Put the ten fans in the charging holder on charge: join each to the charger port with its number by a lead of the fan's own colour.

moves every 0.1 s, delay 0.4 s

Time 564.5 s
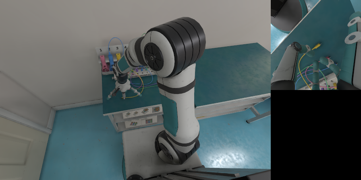C556 R482675360500600500489500599022t500481633i613464629m511516633r489515633l387464629e522538302 E490556

R499515497
R501507497
R502501495
R502498494
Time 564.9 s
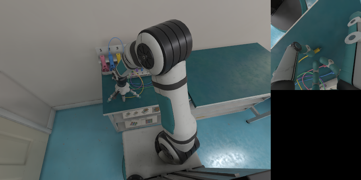C556 R481684360500600500485500599022t500481633i613464629m511516633r489515633l387464629e518542307 E490556

R502498494
R502499494
R502499494
R502499494
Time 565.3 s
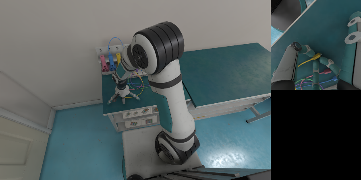C556 R480688358500600500485500599022t500481633i613464629m511516633r489515633l387464629e516544309 E490556

R502499494
R502500494
R502500494
R501500495
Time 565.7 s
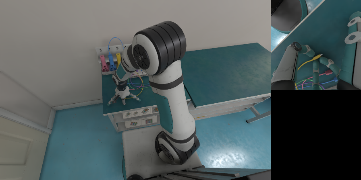C556 R481688356500600500485500599022t500481633i613464629m511516633r489515633l387464629e516543307 E490556

R501500496
hold
R501500499
hold
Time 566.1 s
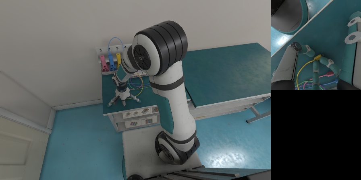C556 R481688354500600500485500599022t500481633i613464629m511516633r489515633l387464629e516542306 E490556

hold
R501498499
R501496500
R502490501
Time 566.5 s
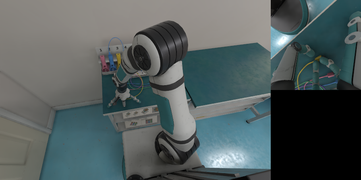C556 R481688353500600500485500599022t500481633i613464629m511516633r489515633l387464629e516542306 E490556

R503484502
R505477503
R506472504
R505476504
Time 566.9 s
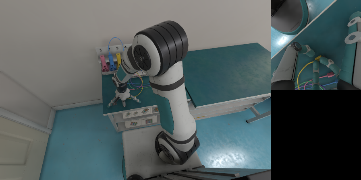C556 R481688353500600500485500599022t500481633i613464629m511516633r489515633l387464629e517542306 E490556

R503483503
R502491501
hold
hold
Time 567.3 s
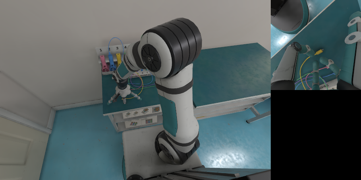C556 R483679355500600500485500599022t500481633i613464629m511516633r489515633l387464629e521538301 E490556

hold
hold
hold
R500500500
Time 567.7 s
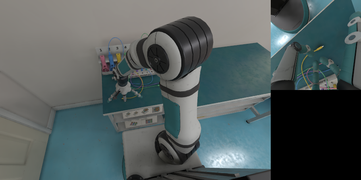C556 R483674356500600500485500599022t500481633i613464629m511516633r489515633l387464629e523537299 E490556

R499507502
R498514505500501500500
R497521508500502501500
R496526508500503501500
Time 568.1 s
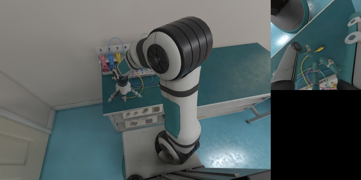C556 R483674356500600500485500599022t500481633i613464629m511516633r489515633l387464629e523537299 E490556

R498524505
R500519502
R501513500
R501509499t500502500m499498500r501498500
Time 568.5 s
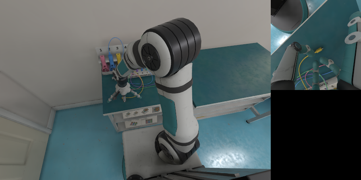C556 R482681358500600500487500599022t500481633i613464629m511516633r489515633l387464629e520540304 E490556

R501505499500500500500t500505500m497496500r503496500
R501502499t500505500m497496500r503496500
Rt500505500m497496500r503496500
Rt500505500m497496500r503496500
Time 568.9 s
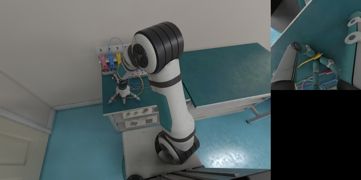C556 R481690359500600500488500599022t500481633i613464629m511516633r489515633l387464629e516544310 E490556

Rt500505500m497496500r503496500
Rt500499500m497496500r500501500
Rt500501499i499500501m499499499r501499499l501500501
Rt500503497i496501504m498498497r502498497l504501504
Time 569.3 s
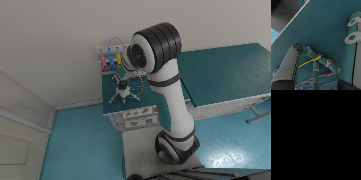C556 R481691360500600500488500599011t500486632i613464629m508511632r492511632l387464629e515545311 E490556

Rt500506496i494502505m498497497r503496497l506502505
Ri494502505l506502505
R501499498i494502505l506502505
R501496498t500504497i494502505l506502505
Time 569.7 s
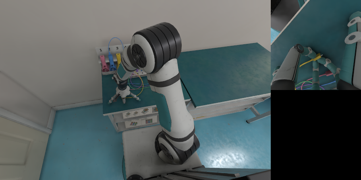C556 R481691360500600500488500599008t500488632i613464629m507509633r493510632l387464629e515545311 E490556

R501492499
R502490499500501500500i494502505l506502505
R502492500498506501500i494502504m497497497l506502504
R503495500496513501500i494502504l506502504
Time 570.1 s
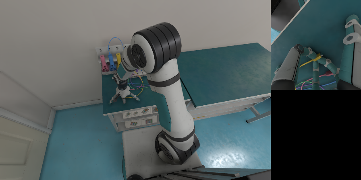C556 R481691359500600500488500599007t500489632i608465633m507509632r493510632l392465633e515545311 E490556

R504498501493520501500
R505498501491524502500i496501502l504501502
R506498501489525503500
R507499501488524503500i496501502l504501502
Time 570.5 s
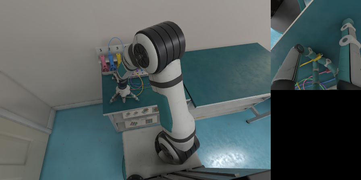C556 R481688359499600499492501600007t500489632i602468639m507509632r493510632l398467639e517544309 E490556

R508502501484520504500i496501502l504501502
R509503502482515506500
R508504502484508507500i497501502l503501502
R507504501488503507500
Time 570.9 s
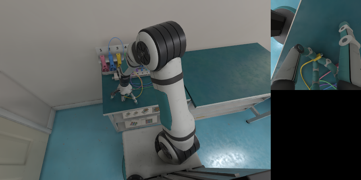C556 R483687360494599486526515596007t500489632i595469642m507509632r493510632l404469642e519545313 E490556

R504502500494501504500
R502500499498500502500t500503498i499500500m498498498r502497498l501500500
Rt500501499i500500499m499500499r500499499l500500499
Rt500500499m500501500r500501500l499500499
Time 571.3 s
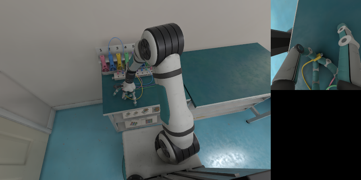C556 R486688360482592466544539581007t500489632i592470644m507509632r493510632l408470644e522551323 E490556

Rt500499500r499501500
Ri501500500m501502500r499502500
Rt500499500r498502501
Rt500497500m502504501r497504501
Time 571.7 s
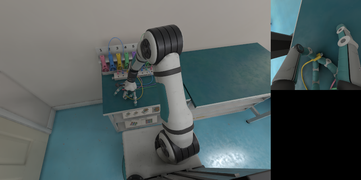C556 R486689360477589460543546578007t500488632i590471645m507509632r493509632l410471645e523553326 E490556

Rt500493499i507498496m505508501r494508501l493497496
Rt500492500i513496492m506510502r493510502l488496493
Rt500495500i514495491m507511502r493511502l487496492
Rt500498501i512496491m506510503r494510503l488496491
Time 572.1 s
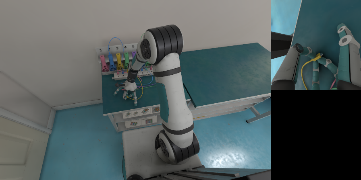C556 R486689360477589460543546578008t500487632i592471644m508510631r493509631l409471644e523553326 E490556

Ri509497492r495509503l490497492
Ri507498494m504507504r496508505l493497494
Ri505498496m503507504l495498496
Rr497507505
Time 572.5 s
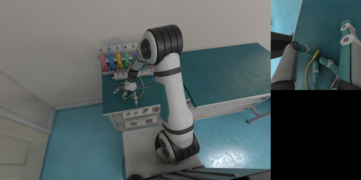C556 R486688360477589461543546578022t500479632i602467638m511515630r489514630l398467638e523553326 E490556

R502500499m503506504
R502497499500499499500t500502500m502504503r499504503
R501492497505499495500t500503500m498497501r502498501
R500485494512499490500m496495499r504495499
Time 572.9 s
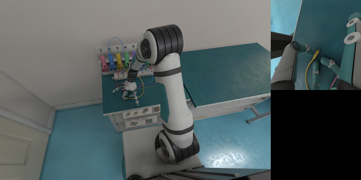C556 R486688360477589461543545578027t500479633i612464630m513518631r487517631l388463630e523552325 E490556

R500476492519499487500t500500499m498496498r502497498
R500472491524499486500t500502499i499500501m498498498r502497498
R500476492521500491500t500500501i500500499m499498499r501498499
R500483495515500496500t500500501
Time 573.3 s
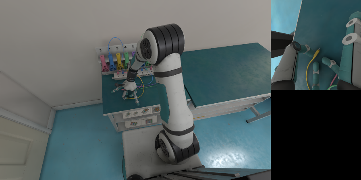C556 R487687359481591463544541580031t500480633i613463629m515521634r486521634l388463630e522550322 E490556

R500492498508500498500
R500497499
Ri502499498
hold
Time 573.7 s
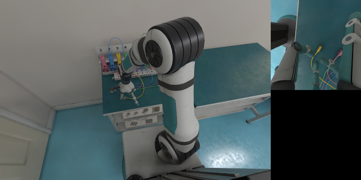C556 R487676358498600493548507587022t500482632i612463630m512516632r489516632l389464630e524539303 E490556

Ri502499498
Ri504499496
R501499500500499500500
R502499500500493500500
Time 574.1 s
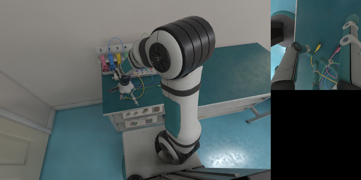C556 R487675357500600500548500588021t500481633i609464633m511515632r489515632l389464630e524537299 E490556

R503499499500487500500
R503500499500480500500
R502500499500475500500
R502499499500478500500
R502499499500485500500
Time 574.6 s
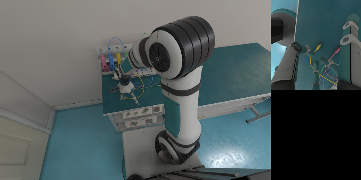C556 R487675357500600500542500591021t500481633i609464633m511515632r489515632l389464630e524537299 E490556

R502499500500493500500
R501499500
hold
hold
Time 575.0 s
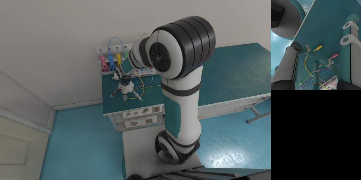C556 R487675357500600500511500599021t500481633i609465633m511515632r489515632l389464630e525537299 E490556

hold
R499506501
R497515503
R495522506500499501500
R495525507
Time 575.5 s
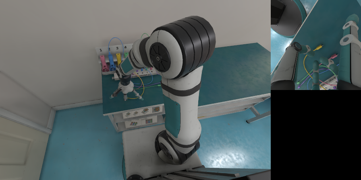C556 R487675357500600500507500600021t500481633i609465633m511515632r489515632l389464630e525537299 E490556

R497522505
R499516502
R501507502
R501501503
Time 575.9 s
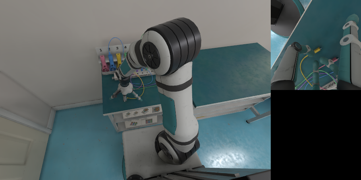C556 R485682359500600500506500600021t500481633i609465633m511515632r489515632l389464630e521540304 E490556

R502499504
R502499505
R501498506
R501498505
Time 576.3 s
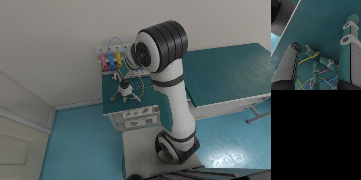C556 R485688361500600500506500600021t500481633i609465633m511515632r489515632l389464630e518543310 E490556

R501499505
R502499505
R502500505
R501501504
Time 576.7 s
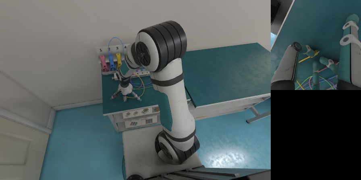C556 R485688364500600500506500600021t500481633i609465633m511515632r489515632l389464630e518544311 E490556

R501501503
R501500502
hold
hold
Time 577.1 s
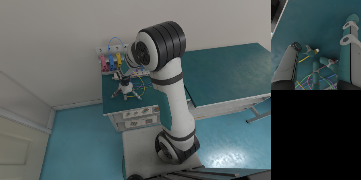C556 R485688366500600500506500600021t500481633i609465633m511515632r489515632l389464630e518545312 E490556

hold
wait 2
R501497499
R502493497
R503489494
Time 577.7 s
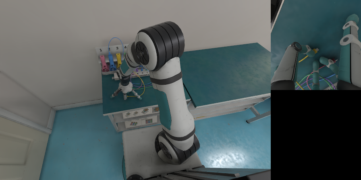C556 R485689367500600500506500600021t500481633i609465633m511515632r489515632l389464630e518545313 E490556

R503484491
R503480490
R504479489
R504479489
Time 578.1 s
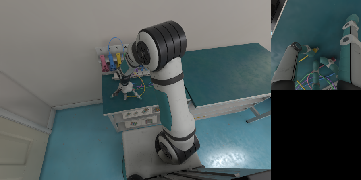C556 R486687366500600500506500600021t500481633i609465633m511515632r489515632l389464630e518545312 E490556

R504484491
R503489494
R502494497
hold
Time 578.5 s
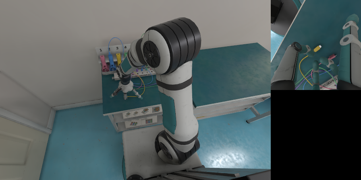C556 R487679362499600500506500600021t500481633i609465633m511515632r489515632l389464630e522540305 E490556

hold
hold
hold
R500506500500498500500
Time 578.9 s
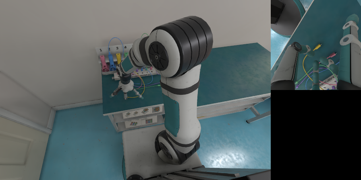C556 R487675360500600500506500600021t500481633i609465633m511515632r489515632l389464630e524537301 E490556

R499515501500495500500
R498522502500493500500
R498525502500492500500
R499523501
R500518500500498500500
R501513499
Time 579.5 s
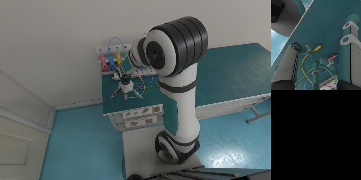C556 R487678360500600500503500600021t500481633i609465633m511515632r489515632l389464630e523539303 E490556

R501509499t500502500m499499501r501499501
R501505499t500505500m497497501r503496501
R501502499t500505500m497496500r503496500
R501502499t500505500m497496500r503496500
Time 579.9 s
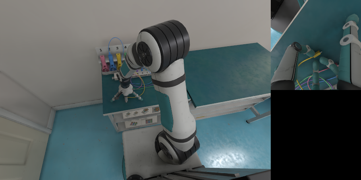C556 R486688361500600499495501600021t500481633i609465633m511515632r489515632l389464630e518543310 E490556

Rt500505500m497496500r503496500
Rt500505500m497496500r503496500
Rt500499500r500501500
R502502498500500500500t500501499m499499499r501499499
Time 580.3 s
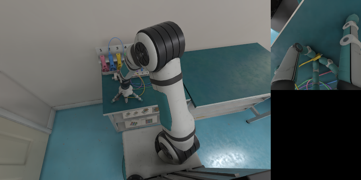C556 R486691361500600500495500600014t500486633i609465633m509513632r491512633l389464630e517545312 E490556

Rt500503497i501500499m498498497r502498497l501501501
R502502498t500506496i498501502m498497497r503496497l505502504
Ri495502504l507502506
R502499499i494502505l507502506
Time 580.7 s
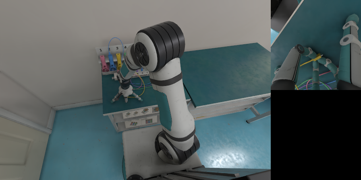C556 R486691361500600500495500600007t500489633i609464633m507510633r493510633l389464630e517545312 E490556

R501496499t500504497i492502506l507502506
R501491499
R500488499
R492490499500502500500i495502503l502501502
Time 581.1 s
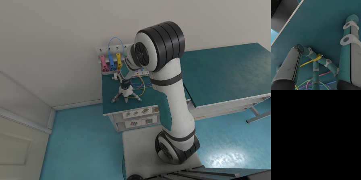C556 R486691361500600500495500600007t500489632i609465633m507510632r493510632l392465633e517545312 E490556

R482493499500505500500i495502503
R472494499500508500500i495502503
R465493501499511501500i495502503
R463495505495514501500i495501503l501500501
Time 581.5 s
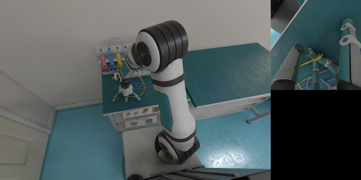C556 R486688361500600499495501600007t500489632i602467639m507510632r493510632l400467640e518543310 E490556

R464497509492516502500
R465499513488518504500
R467501516484519505500l500500499
R471504517480517507500
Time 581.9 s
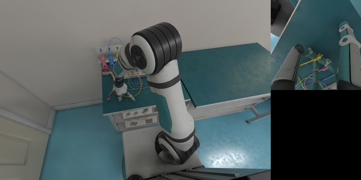C556 R474685361500600499507501600007t500489632i596469642m507510632r493510632l400468640e514545309 E490556

R477507515479514509500
R488508510483509509500
R497508504488503507500
R501505500493500505500
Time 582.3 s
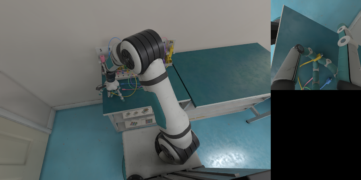C556 R458685366494598482532519593007t500489632i592470644m507510632r493510632l403468642e507554318 E490556

R502501499498500502500t500503498m498497498r502497498l496499498
Rt500501499m500499499r501499499l499500499
Rt500500499m500501500r500501500l501500500
Rt500499500m501501500
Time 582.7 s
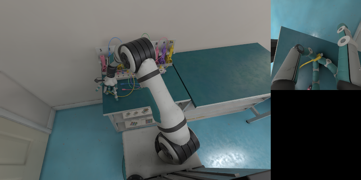C556 R451688370479589459541546579007t500489632i592470644m507510632r493510632l405469643e505566330 E490556

Rm501502500r499502500l500500501
Rt500499500l498500499
Rt500496500i504499498m503504501r497504501l496499498
Rt500492500i509497494m506508502r494508502l492497495
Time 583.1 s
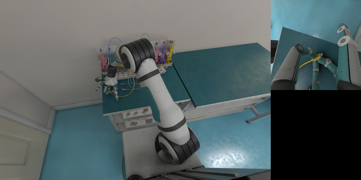C556 R451688370478588458540548578007t500488632i592470644m507509632r493509632l405469643e506567331 E490556

Rt500491500i514496490m507511502r493510502l489496492
Rt500495500i514496490m507511502r492511502l493498495
R502502499i511497491m506510503r493510503l495499496
Ri507498494m505509504r495509504l496499496
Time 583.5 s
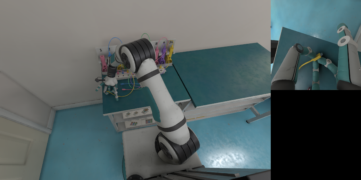C556 R451688370478588458540548578009t500486632i593469644m508510631r493510631l403469642e506567331 E490556

Ri503499497r496508504l495498495
Rm504508504r496508504l494498494
Rm503507505r497507505
R503501499
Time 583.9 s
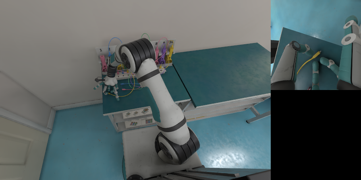C556 R450688370478588458540548578025t500478632i609465633m513516630r487516630l394466636e506567331 E490556

R503498499500500499500t500501500i503499497m502505503r498505503
R502493497505500495500t500503501m498498501r502498501
R501486495512499491500t500503500m496495499r504495499
R501476492520499487500t500502500
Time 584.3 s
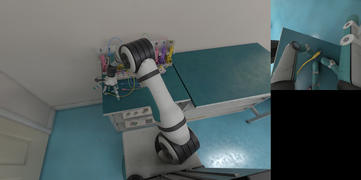C556 R450688370478588458540547578028t500478632i610465632m514518631r486518631l389464630e506566331 E490556

R501471491526500486500t500502499m499498498r501498498l500500501
R500474492523500491500t500504498i501500499m498498498r502497498l501500502
R500482494516499495500t500499500i504499496m499499500r501499500l500500501
R501491498509499498500t500498501i504499496
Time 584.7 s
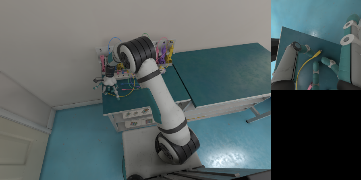C556 R451685369485593466543537582027t500481633i610465632m513519634r487519634l388464629e505561325 E490556

Ri504498496
Ri502499498l499500499
Ri503499497
R501500499i503499497
